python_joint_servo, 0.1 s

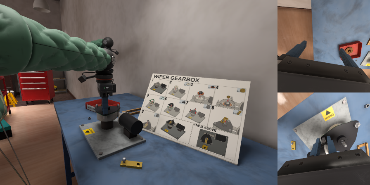R joints 112 67 -109 122 -82 87 58, 636 -352 979, 0 0 -100, 9 100 0, 22. L joints 106 48 -91 95 102 -100 48, 809 274 1124, 0 0 -100, 0 -100 0, 110. Torso joints 583. Camera 518 -903 1183, 44 87 -22, 90 -44 3
right.servo_j([1.961, 1.174, -1.900, 2.131, -1.433, 1.518, 1.019])
right.gripper.move(0.022)
left.servo_j([1.854, 0.833, -1.581, 1.662, 1.775, -1.747, 0.846])
left.gripper.move(0.110)
torso.move(0.583)

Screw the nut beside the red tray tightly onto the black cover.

right.servo_j([1.960, 1.173, -1.896, 2.130, -1.431, 1.521, 0.557])
left.servo_j([1.855, 0.833, -1.581, 1.661, 1.775, -1.748, 0.845])
torso.move(0.582)
